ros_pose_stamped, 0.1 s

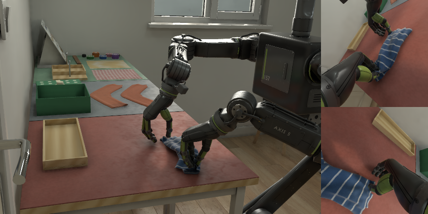R 526 19 26, -26 2 -97, 96 -11 -26, 32, tips 15 23 124, 21 70 126, 4 70 125, -13 71 122, -28 72 110. L 492 216 29, 4 -6 -100, -71 70 -7, 0, tips 16 -38 125, 22 -51 126, 4 -48 126, -12 -47 122, -28 -49 109. Base. Camera 874 1030 476, -31 -90 -31, -95 31 4
right_pose: {position: {x: 0.5262, y: 0.0192, z: 0.0259}, orientation: {x: -0.741, y: -0.659, z: 0.091, w: 0.094}}
right_gripper: {position: 0.0317}
right_thumb: {thumb_x: 0.0148, thumb_y: 0.0233, thumb_z: 0.1245}
right_index: {index_x: 0.0212, index_y: 0.0698, index_z: 0.1256}
right_middle: {middle_x: 0.0041, middle_y: 0.0701, middle_z: 0.1255}
right_ring: {ring_x: -0.0126, ring_y: 0.0705, ring_z: 0.1220}
right_little: {little_x: -0.0276, little_y: 0.0720, little_z: 0.1096}
left_pose: {position: {x: 0.4917, y: 0.2157, z: 0.0289}, orientation: {x: -0.388, y: 0.921, z: -0.036, w: 0.009}}
left_gripper: {position: 0.0000}
left_thumb: {thumb_x: 0.0158, thumb_y: -0.0384, thumb_z: 0.1254}
left_index: {index_x: 0.0221, index_y: -0.0514, index_z: 0.1259}
left_middle: {middle_x: 0.0044, middle_y: -0.0477, middle_z: 0.1260}
left_ring: {ring_x: -0.0123, ring_y: -0.0471, ring_z: 0.1220}
left_little: {little_x: -0.0280, little_y: -0.0486, little_z: 0.1095}
base: {forward: 0.0000, left: 0.0000, turn_left: 0.000}

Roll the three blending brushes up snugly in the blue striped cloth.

right_pose: {position: {x: 0.5262, y: 0.0191, z: 0.0258}, orientation: {x: -0.741, y: -0.659, z: 0.091, w: 0.094}}
right_gripper: {position: 0.0320}
right_thumb: {thumb_x: 0.0146, thumb_y: 0.0229, thumb_z: 0.1243}
right_index: {index_x: 0.0211, index_y: 0.0703, index_z: 0.1253}
right_middle: {middle_x: 0.0036, middle_y: 0.0702, middle_z: 0.1255}
right_ring: {ring_x: -0.0132, ring_y: 0.0699, ring_z: 0.1220}
right_little: {little_x: -0.0276, little_y: 0.0722, little_z: 0.1096}
left_pose: {position: {x: 0.4919, y: 0.2158, z: 0.0286}, orientation: {x: -0.412, y: 0.911, z: -0.032, w: 0.007}}
left_thumb: {thumb_x: 0.0163, thumb_y: -0.0561, thumb_z: 0.1189}
left_index: {index_x: 0.0205, index_y: -0.0417, index_z: 0.1220}
left_middle: {middle_x: 0.0047, middle_y: -0.0425, middle_z: 0.1232}
left_ring: {ring_x: -0.0123, ring_y: -0.0470, ring_z: 0.1220}
base: {forward: -0.0001, left: 0.0002, turn_left: 0.000}
